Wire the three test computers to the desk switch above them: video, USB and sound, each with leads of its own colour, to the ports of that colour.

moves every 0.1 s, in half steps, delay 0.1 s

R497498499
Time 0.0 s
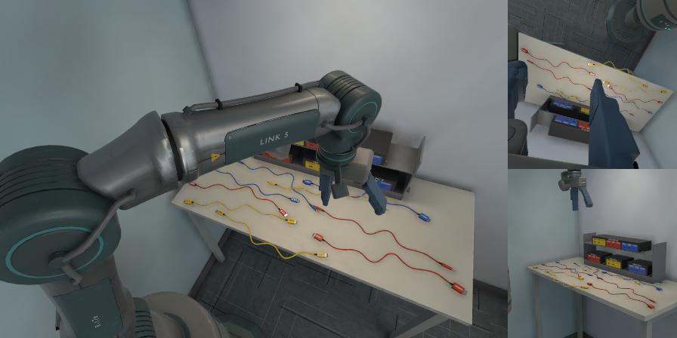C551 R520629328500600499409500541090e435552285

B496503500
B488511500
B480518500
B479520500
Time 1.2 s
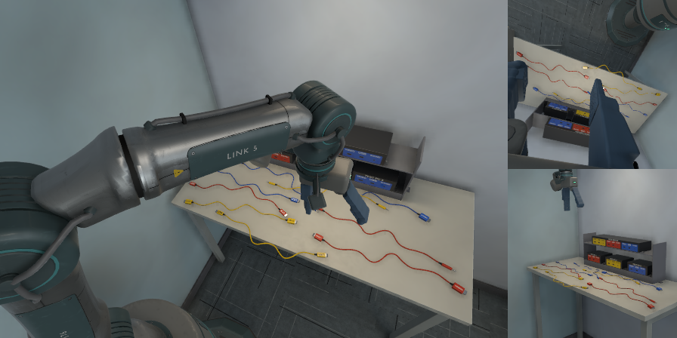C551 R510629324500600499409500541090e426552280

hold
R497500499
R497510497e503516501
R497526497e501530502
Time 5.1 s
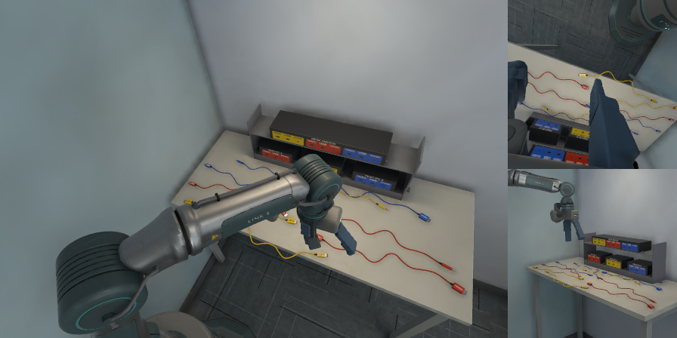C551 R510668324500600499409500541090e426591280

R505504506499490494495
R512510512499482487500
R518514517498474484492
R520518520498468482500
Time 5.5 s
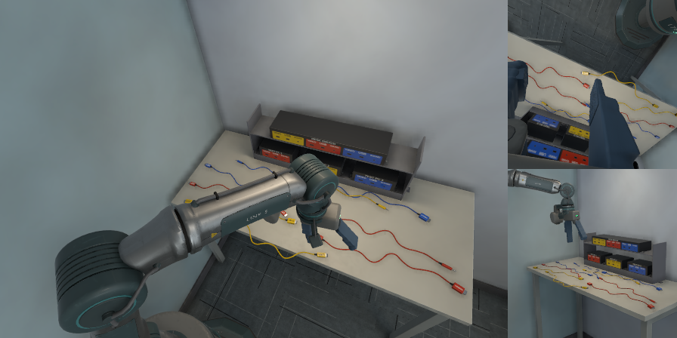C551 R512670326506600499406506532085e426591281

R522520523497466482496
R520522524496466482500
R520520523497466480496
R519520524496466482500
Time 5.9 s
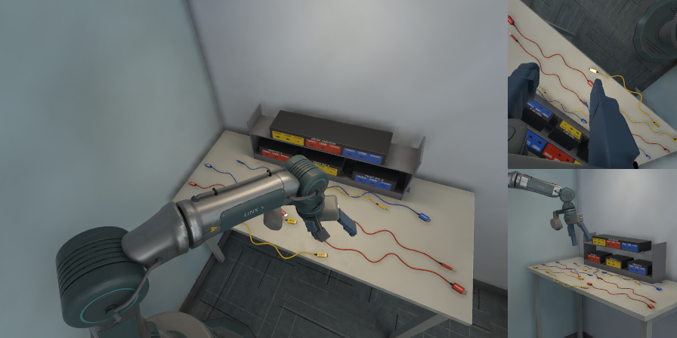C551 R517675331518598499402518508075e425591282

R517520523495466482496
R520522524494466482500
R518522525495466482497
R517520525494464483500
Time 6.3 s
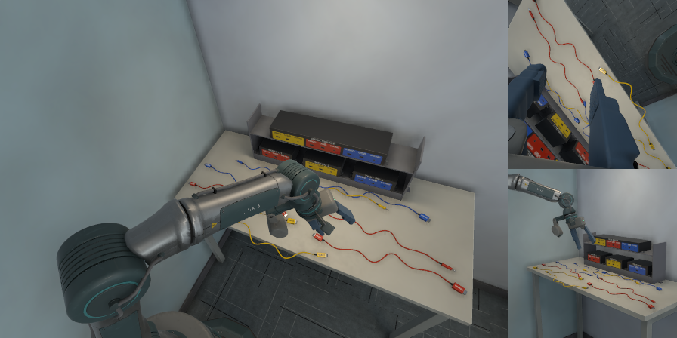C551 R522680336530595501406530483068e425592284

R518520524493464484496
R516520523492466483500
R517522525493466483496
R515522526493466484500
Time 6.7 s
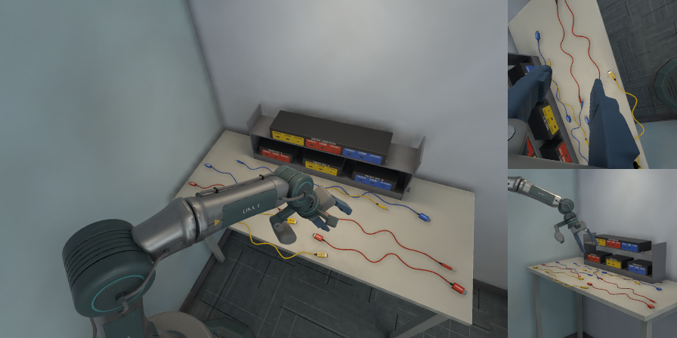C551 R526685341540591505418538458060e426592286

R516522526493466483496
R518520526493466484500
R517522525494466484496
R518522526493466482500
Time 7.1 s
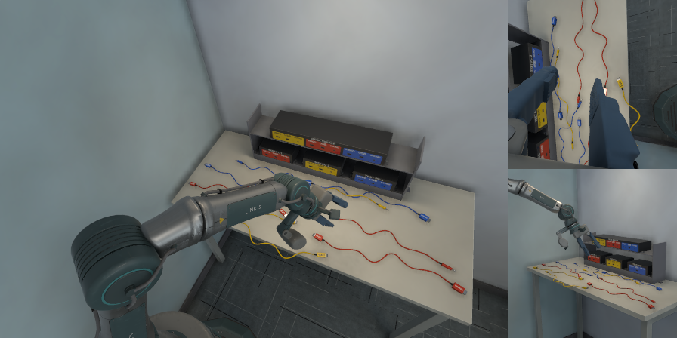C551 R530690347548587511435543437052e428593288

R517522527493464484496
R515520528492464485500
R516522526492466483496
R516522526493466482500
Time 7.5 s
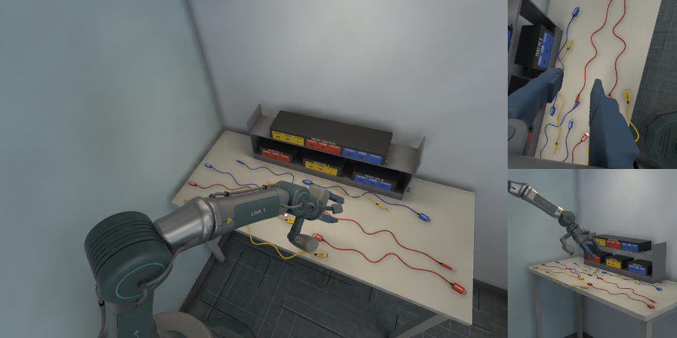C551 R534696353553582519459545421045e431595291

R515522527493466483496
R515522526494466483500
R516524528493466483496
R516524528493466481500
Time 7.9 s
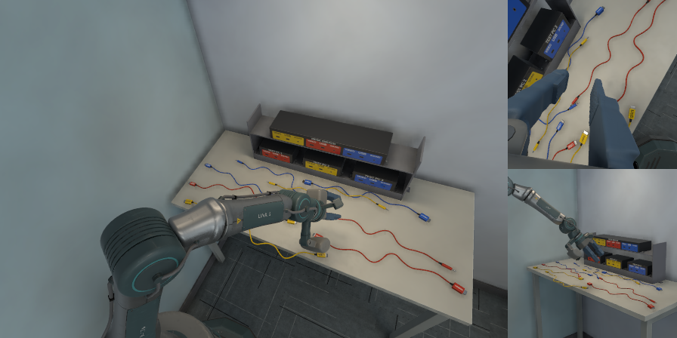C551 R538701359557577529486544411037e435598293

R516522528494466481496
R514522529494466481500
R516522529495466481496
R516524529494468481500
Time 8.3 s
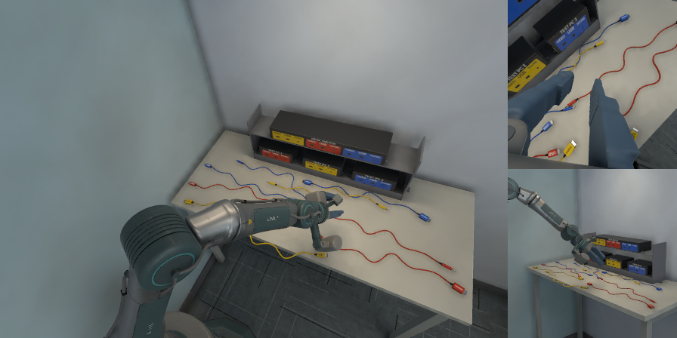C551 R541707365558571539514539409029e441601296

R516520526496470482500
R509510517497480488500
R502502504500492494500
hold
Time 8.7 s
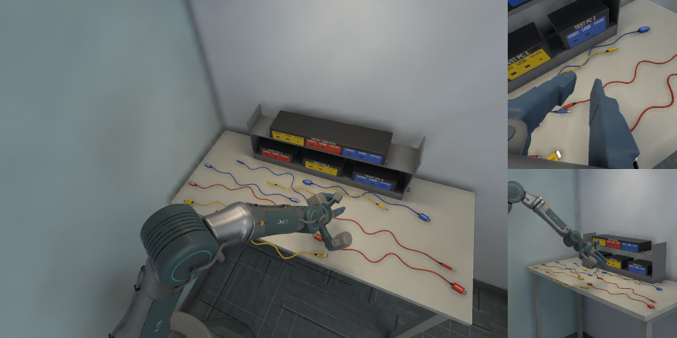C551 R544711370557567547533534412028e446605299

R496496498
hold
R498498502500498498496
R506508512498488492500
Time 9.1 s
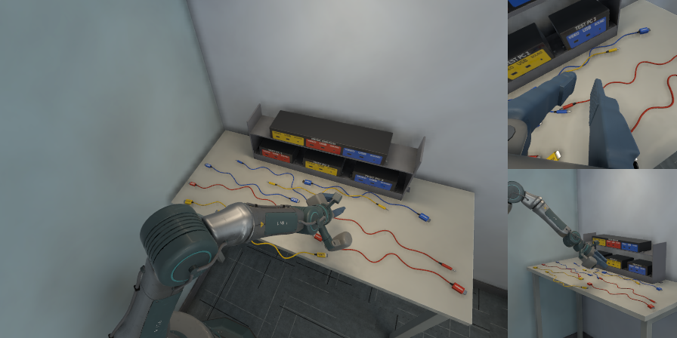C551 R544711369558566548534534412028e446605298

R513518522497476484494
R516524529497468480500
R514524530499466478496
R514524530499468477500
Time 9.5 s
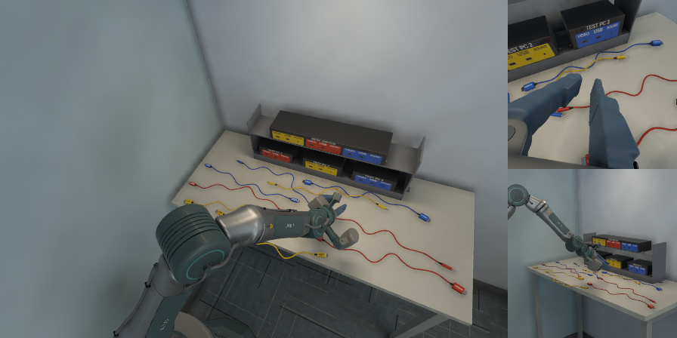C551 R547715374555561556552528419016e451609300

R515524529498470477496
R515522529501470475500
R513522528501470474500
R514522529503470474500
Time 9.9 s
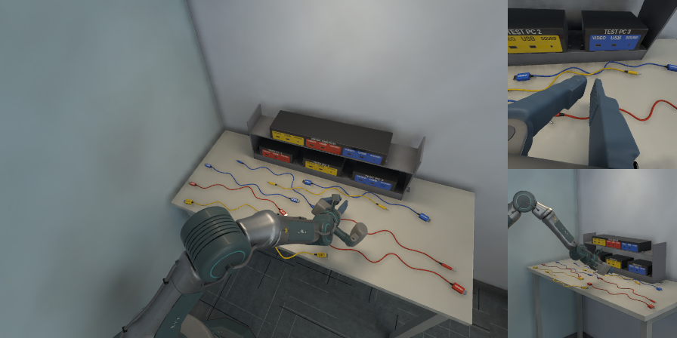C551 R551721381551553568572516433011e459616303

R512522528503472475496
R510518522503476479500
R507512519503482483500
R504506512503488488500
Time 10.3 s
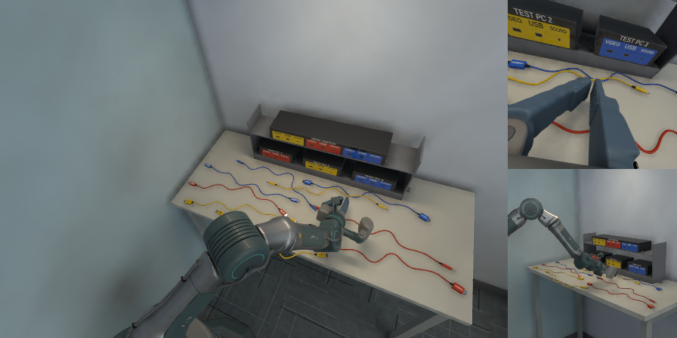C551 R553726386545544578586504448005e467625305

R503504508502492492500
R499500503
R498498501502498499500
hold
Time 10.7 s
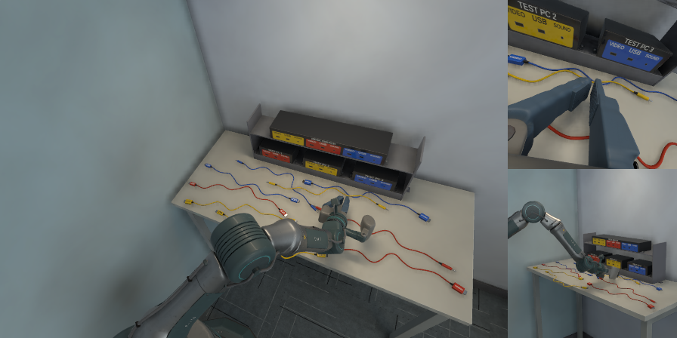C551 R554727388543541580588500453005e470629305

hold
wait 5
R496494497
hold
R496494497
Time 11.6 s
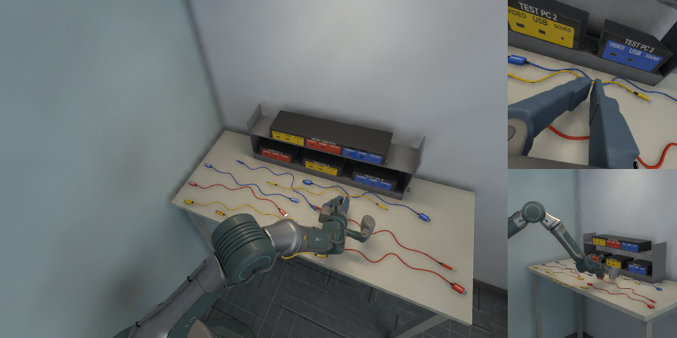C551 R554727388543541581588500453005e470629305

R497496499
hold
R498496501
R504498511
R510500526
R521504550
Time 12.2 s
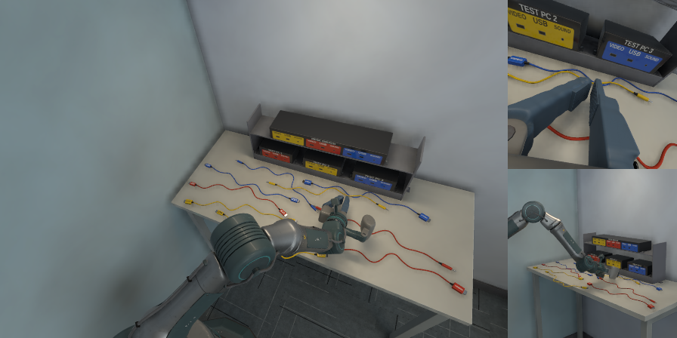C551 R554727388543541581588500453005e470629306

R531504567
R531510567
R525514553
R513516532500500500500
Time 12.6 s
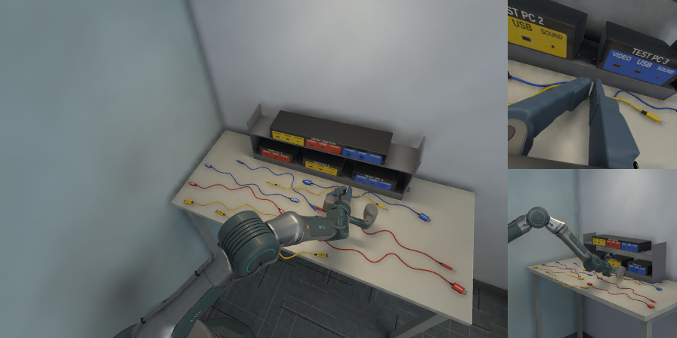C551 R561729401543541581588500453005e472637312

R505516513
R498510497
R493502488
R487496477499498498500
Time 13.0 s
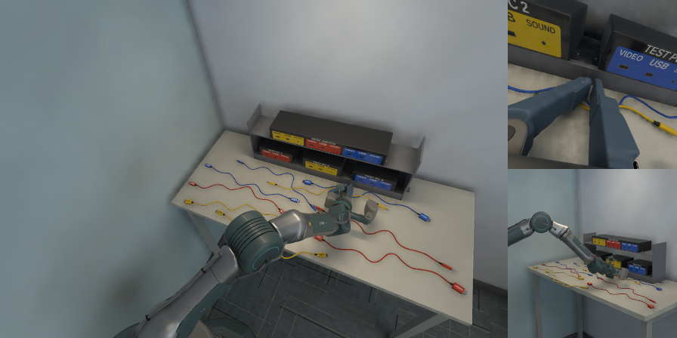C551 R563733405542541581588501453005e474643314

R483496470499496498500
R477496462500494500500
R473496458500492500500
R473496451500490500500
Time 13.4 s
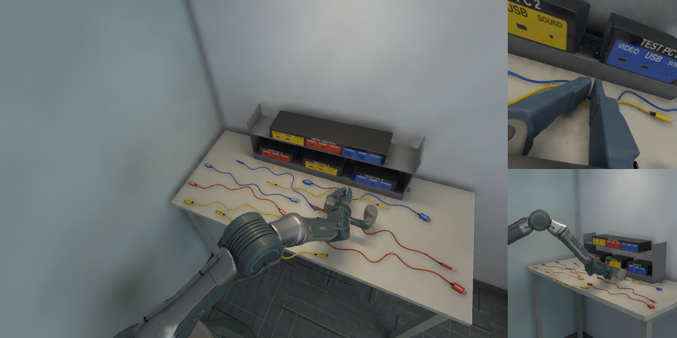C551 R560733399541541581589500455005e474639311

R472496449500490500500
R471498452500490500500
R471498451500490500500
R470498452500490500500
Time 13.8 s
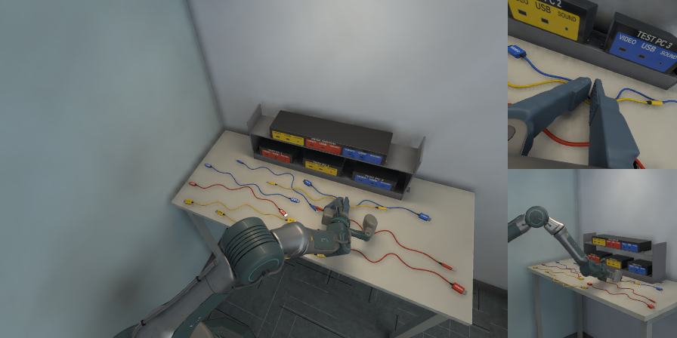C551 R554733389535541584592500461005e474635305

R473496449500492500500
R470496451500490500500
R471496451500490500500
R472498450500490500500
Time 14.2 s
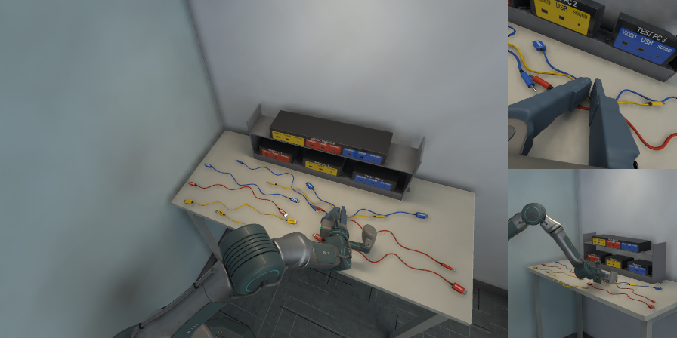C551 R549732379530541586595500467005e474631299

R473496450500490500500
R472498452500490500500
R474496455500492500500
R477496463500494500500
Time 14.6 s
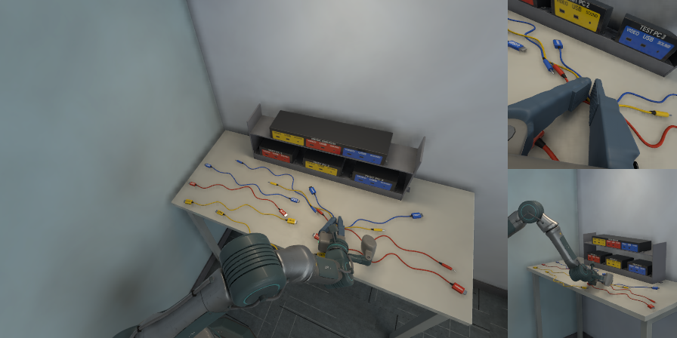C551 R543732369524541588597500474005e475628293

R482496472501494502500
R490490484
R497478495
R497464503
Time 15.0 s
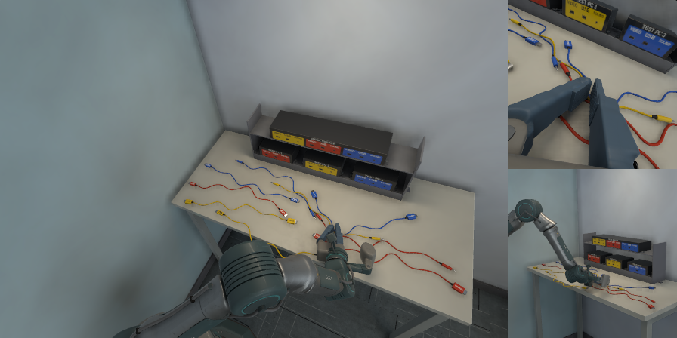C551 R540732363521541589597500477005e475626289

R497456505
R499462502
R498474500
hold
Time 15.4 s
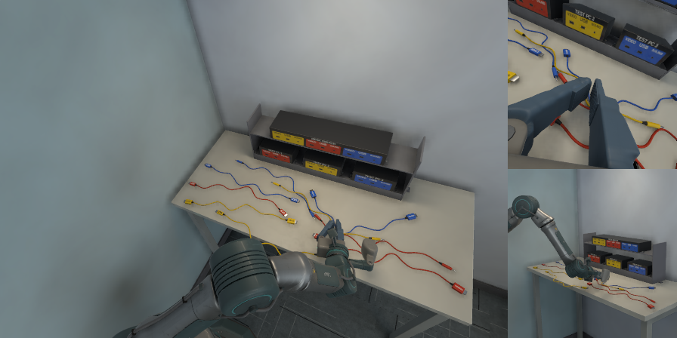C551 R540725363520541589597500477005e471622289

R498494500
hold
hold
hold
R495496512502494500505
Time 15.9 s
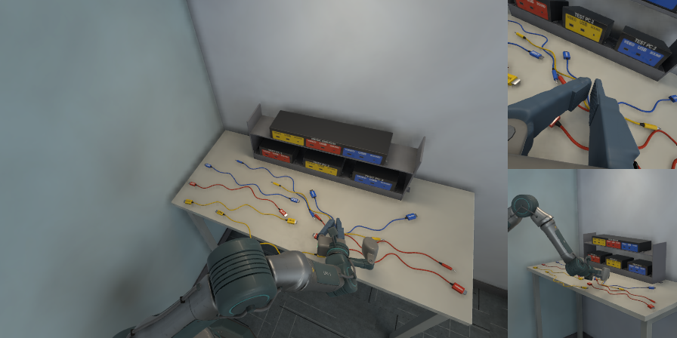C551 R540723364520541589597500477005e471621288

R493496529502488500519
R488496554504478501500
R482494576508470500525
R479496587508464501500
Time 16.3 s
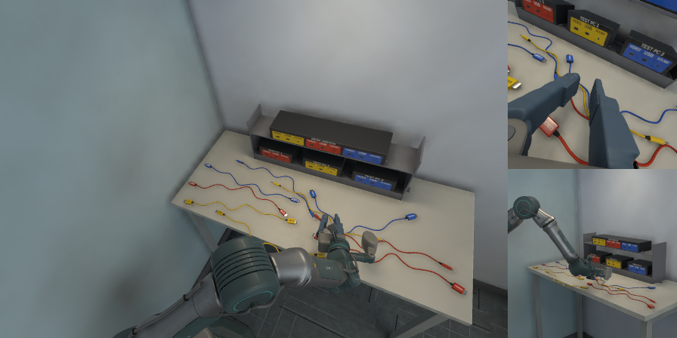C551 R539723369513540591599501486023e472624291

R479496587506464499512
R483494577504468498500
R484494562504474498504
R489494541502482498500
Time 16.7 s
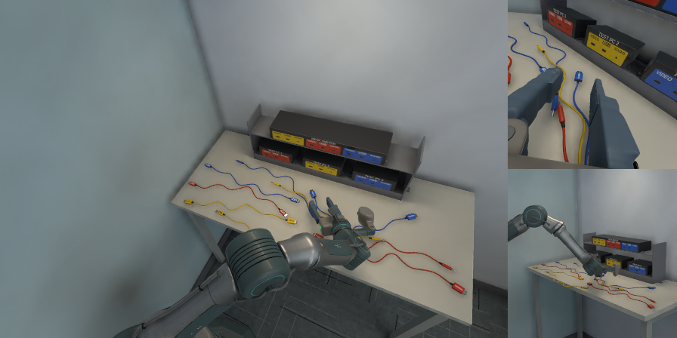C551 R535723387490536593599501511049e477635300

R493496523502488498500
R495496509
R498498502
R498496500
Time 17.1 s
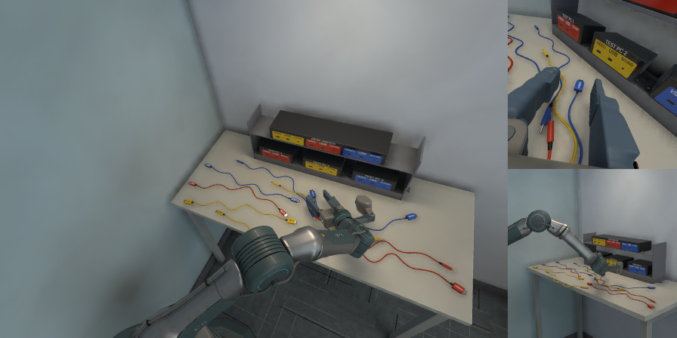C551 R534723394481535592598500521052e479640303

hold
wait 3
R492502509500500500493
R488510518500500500479
R481518533
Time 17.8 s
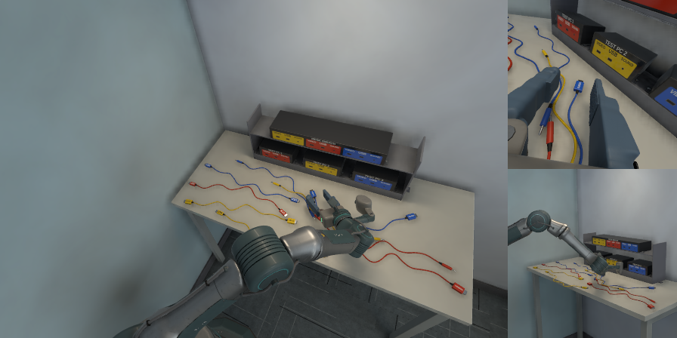C551 R534723394481535592598500520052e478640304

R478522541500502500486
R477522536
R483522525
R490520512
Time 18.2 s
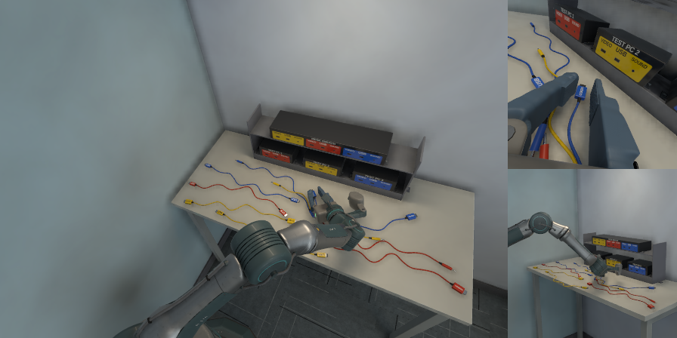C551 R530728402481535592598500520024e478643308

R493518507
R496514501
R496512499
hold
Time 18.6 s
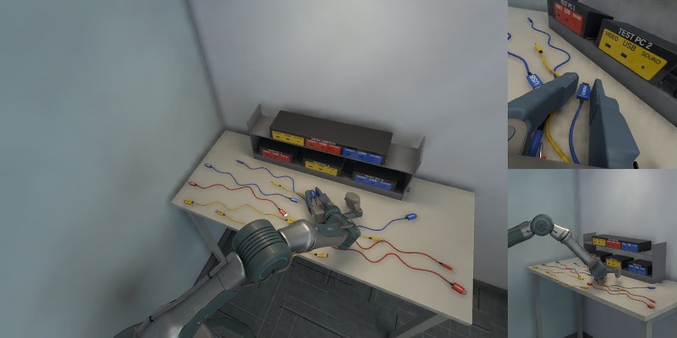C551 R529733404481535592598500520024e478646310

R496504499498500500500
hold
R496504499498500500476
hold
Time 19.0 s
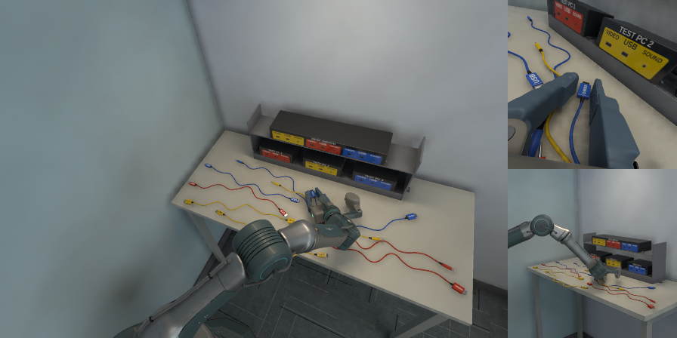C551 R529733404482535592598500520024e478646310

hold
hold
hold
hold
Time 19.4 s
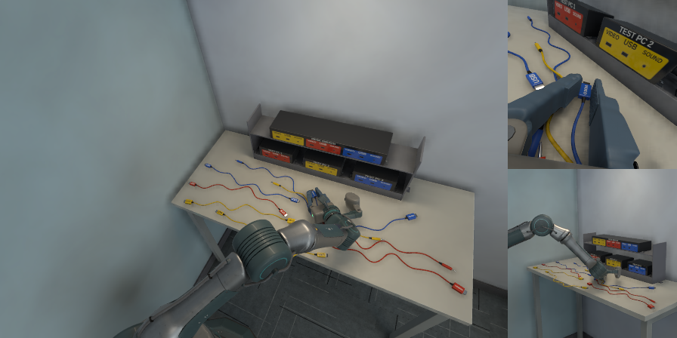C551 R529733404482535592598500520019e478646310

hold
hold
R496490497
R501476494498502500500
R514452488500510498500
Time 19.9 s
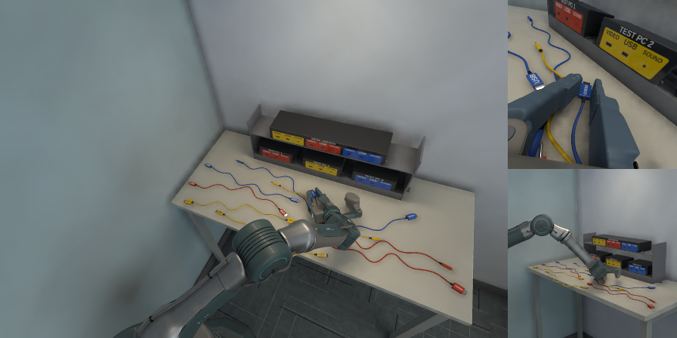C551 R529732404482536592598500520019e478646310

R531440483500518498500
R552452482500528500500
R567472483500534500500
R571486483502538498500
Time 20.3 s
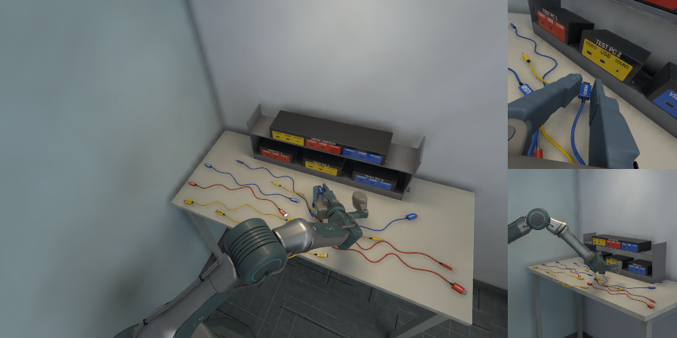C551 R537723401496536593600500504019e475638307

R572488482502538498500
R571488482500538498500
R570486482500538498500
R568486482500538498500
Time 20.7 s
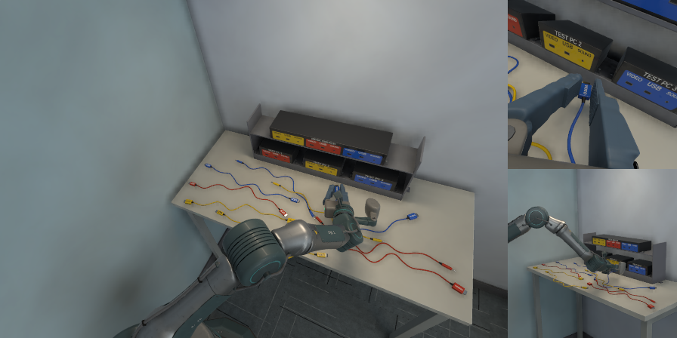C551 R553721397521535591598499478019e475636305

R566488484500536498500
R557490487500530500500
R543492488502524499500
R529494492501518497500
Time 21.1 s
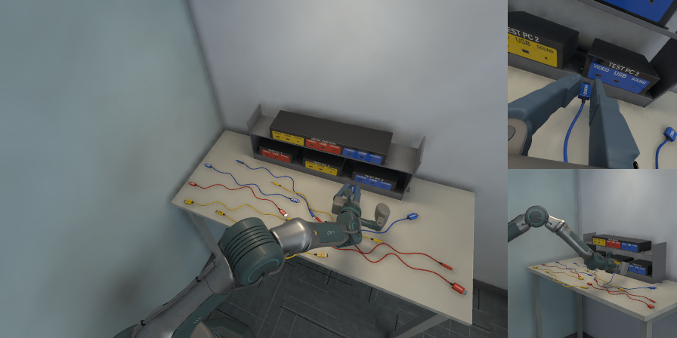C551 R566719394541535584590499456019e474635306

R517496494499512498500
R507494496500506500500
hold
hold
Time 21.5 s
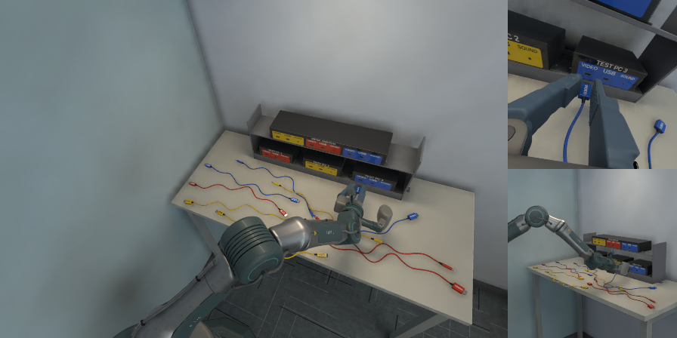C551 R569719393548534581587499450019e474635306

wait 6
R502498508
R507498517499500498500
R509500525
R511498526
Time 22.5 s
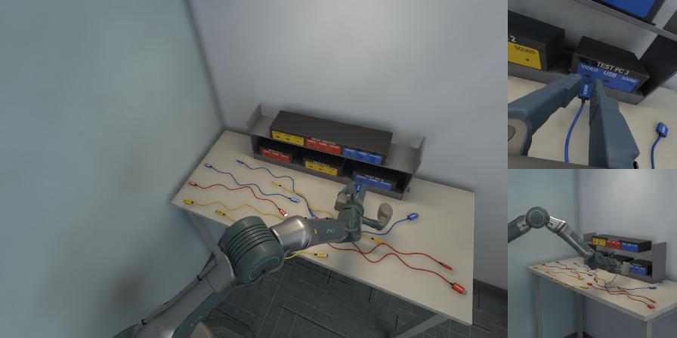C551 R571719395547534581587498450019e474636307

R509498522
R506498515
R504494512
R503494510
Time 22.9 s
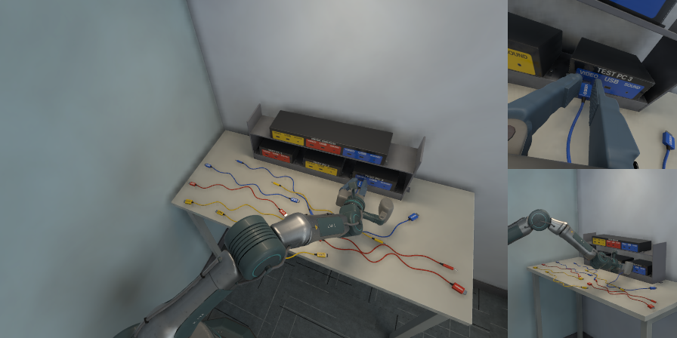C551 R573720399548534581587498450019e475639309

R502494508
hold
hold
R503494514
R503494523
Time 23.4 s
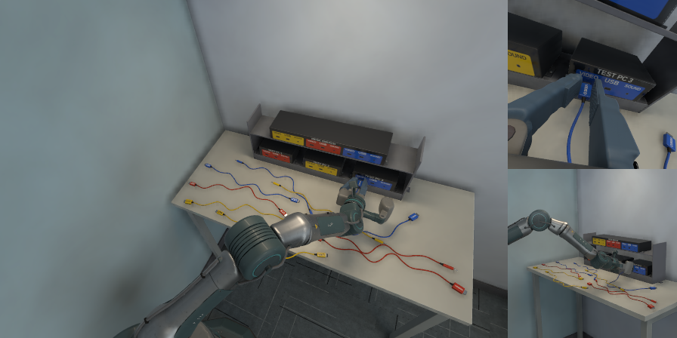C551 R573720400547535581587498450019e475640310

R502494530504500498500
R503494532
R503494532
R503494528
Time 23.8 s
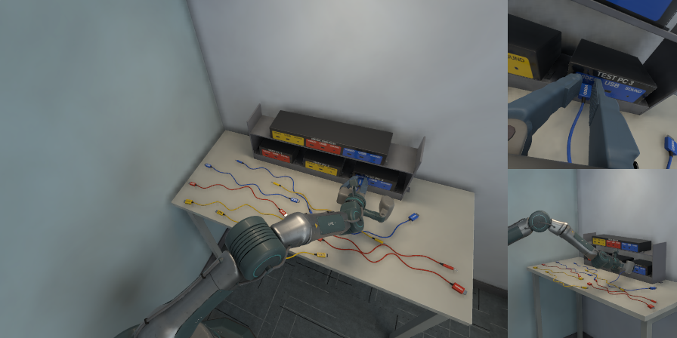C551 R574719401547535581587498450019e475641311

R500496513
R496496502
R494496494500500500500
R493498490
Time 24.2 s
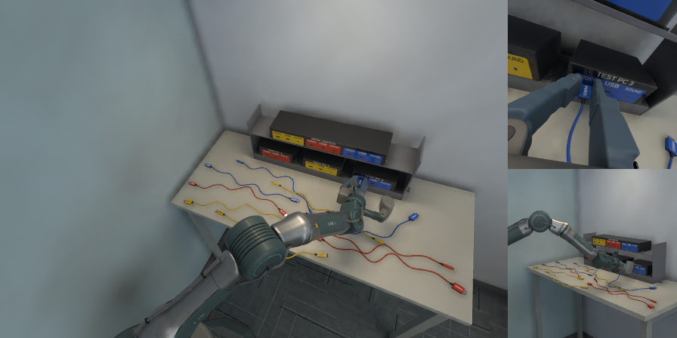C551 R574719402548534581587498450019e475641311

hold
hold
R494498497498498501510
R497498499498498501506
